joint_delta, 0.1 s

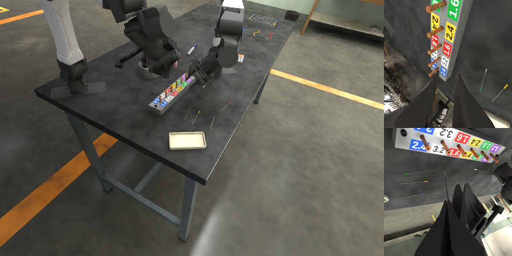R joints 44 5 99 52 58 -23, 263 -2 945, -12 63 -77, -94 18 28, 1. L joints 25 -5 125 47 48 -14, 233 100 886, -14 -68 -72, 66 48 -58, 24. Camera 832 -151 1317, -63 29 -72, 35 93 8

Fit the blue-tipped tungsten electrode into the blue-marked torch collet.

R533470513508569542499 L532456543455558649500
